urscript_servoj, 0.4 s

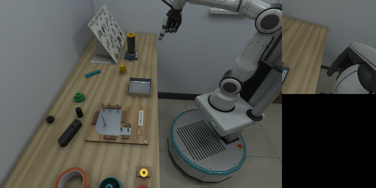R joints 55 -8 99 -43 83 59, 318 -439 1015, 36 2 -93, -58 -78 -24, 30, tips 21 31 176, 22 103 178, 9 62 105, -14 57 94, -31 56 85. Torso joints 307. Base. Camera 815 475 1481, -26 -66 -70, -94 35 2
servoj([0.9622, -0.1451, 1.7309, -0.7500, 1.4409, 1.0254])
rq_move(199)
set_thumb([0.021, 0.031, 0.176])
set_index([0.022, 0.103, 0.178])
set_middle([0.009, 0.062, 0.105])
set_ring([-0.014, 0.057, 0.094])
set_little([-0.031, 0.056, 0.085])
set_torso([0.307])
set_base([0.000, 0.000, 0.0000])

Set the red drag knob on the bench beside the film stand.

servoj([1.1515, -0.0815, 1.6898, -0.7391, 1.7037, 0.7814])
set_index([0.021, 0.102, 0.178])
set_ring([-0.014, 0.057, 0.093])
set_little([-0.030, 0.056, 0.085])
set_base([0.000, 0.000, 0.0004])
